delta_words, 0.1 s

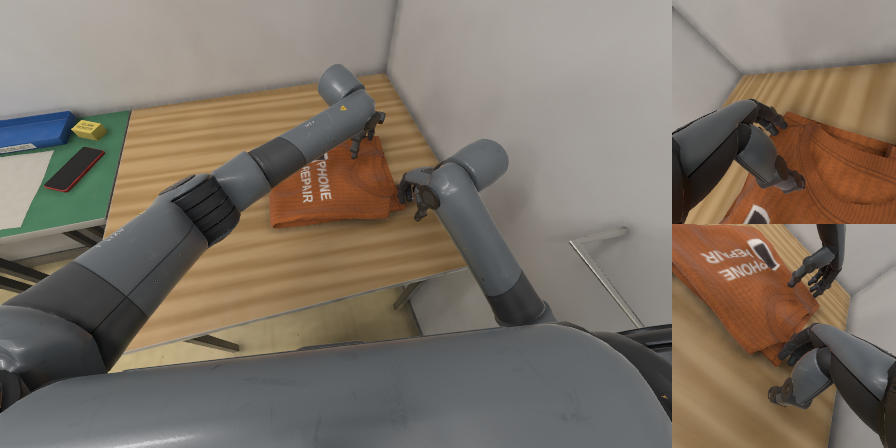R 183 521 352, 5 99 -15, -32 15 94, 45, tips 17 16 124, 26 77 125, 6 78 125, -15 78 121. L 69 513 557, 1 99 -10, -42 -9 -90, 76, tips 17 -1 124, 28 -93 125, 6 -93 125, -17 -93 121. Base. Camera 563, 0 86 50, 100 0 0

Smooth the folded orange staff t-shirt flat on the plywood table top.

R down 8 away 1 tipaway 0t500500500i500500500m500500500r500500500 L right 2 down 10 tipaway 0t500499501i500500500m500500500r500500500 B500500500
